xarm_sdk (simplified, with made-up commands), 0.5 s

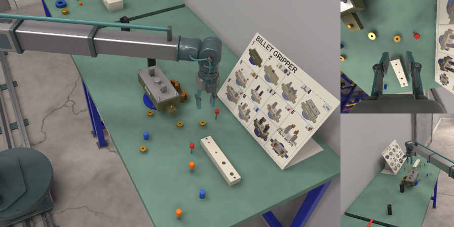R 802 -579 126, 0 0 -100, 97 -26 0, 38. Base. Camera 273 -1321 1027, 32 61 -73, 89 -46 0
arm.set_servo_cartesian([802.2, -579.0, 126.1, 180.0, 0.1, 74.9])
arm.set_gripper_position(332)
base.move(0.0, 0.0, 0.0)

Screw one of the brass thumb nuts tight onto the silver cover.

arm.set_servo_cartesian([804.2, -573.6, 66.1, 180.0, 0.1, 74.9])
